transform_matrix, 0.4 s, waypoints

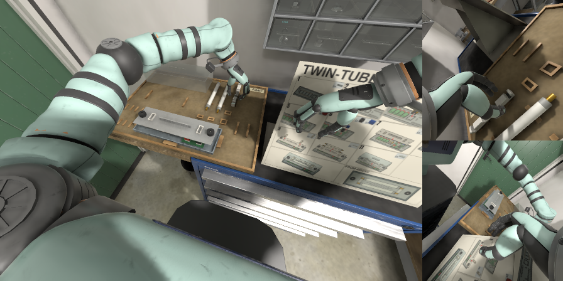R 359 -126 1144, 0 0 -100, 10 100 0, 32, tips 12 17 104, 20 62 105, 5 62 105. L 571 82 1030, 0 12 -99, 0 99 12, 31, tips 13 -17 104, 20 -61 105, 5 -61 105. Base. Head 18 52. Camera 107 23 1401, 52 19 -83, 31 -95 -3
right matrix: -0.995 0.096 -0.002 0.359 0.096 0.995 0.002 -0.126 0.002 0.002 -1.000 1.144; gripper: 0.032; thumb: 0.012 0.017 0.104; index: 0.020 0.062 0.105; middle: 0.005 0.062 0.105
left matrix: -1.000 0.001 0.004 0.571 0.002 0.992 0.123 0.082 -0.003 0.123 -0.992 1.030; gripper: 0.031; thumb: 0.013 -0.017 0.104; index: 0.020 -0.061 0.105; middle: 0.005 -0.061 0.105
base: 0.000 0.000 0.000
head: 0.315 0.908

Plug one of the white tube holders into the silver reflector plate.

right gripper: 0.033; thumb: 0.013 0.017 0.104; middle: 0.005 0.061 0.105
left matrix: -1.000 0.003 -0.006 0.571 0.002 0.993 0.120 0.081 0.006 0.120 -0.993 1.011; gripper: 0.021; thumb: 0.013 -0.023 0.103; index: 0.020 -0.057 0.105; middle: 0.005 -0.057 0.105
head: 0.314 0.908
